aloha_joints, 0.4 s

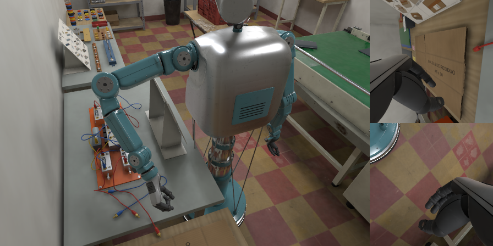R joints -14 14 -1 34 0 -23 1, -22 -415 569, -68 -22 -70, 73 -11 -67, 25, tips 15 27 124, 21 67 125, 4 67 126. L joints -24 85 -109 103 -44 -1 -91, -311 406 928, -15 -65 -75, 92 -38 14, 14, tips 15 -26 124, 16 -67 125, 6 -43 74. Torso joints 435. Base. Camera -797 554 1795, 69 -28 -67, -36 -93 2
[-0.414, 1.479, -1.897, 1.790, -0.760, -0.018, -1.586, 0.14, 0.015, -0.026, 0.124, 0.016, -0.067, 0.125, 0.006, -0.043, 0.074, -0.245, 0.251, -0.012, 0.585, -0.001, -0.403, 0.012, 0.26, 0.015, 0.027, 0.124, 0.021, 0.067, 0.125, 0.004, 0.067, 0.126, 0.435, 0.000, 0.000, 0.000]

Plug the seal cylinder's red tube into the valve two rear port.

[-0.723, 1.384, -1.647, 1.725, -0.667, -0.285, -1.917, 0.14, 0.015, -0.026, 0.124, 0.016, -0.068, 0.125, 0.006, -0.043, 0.074, -0.245, 0.249, -0.006, 0.584, -0.003, -0.403, 0.008, 0.26, 0.015, 0.027, 0.124, 0.021, 0.067, 0.125, 0.004, 0.067, 0.125, 0.435, 0.000, 0.000, 0.000]
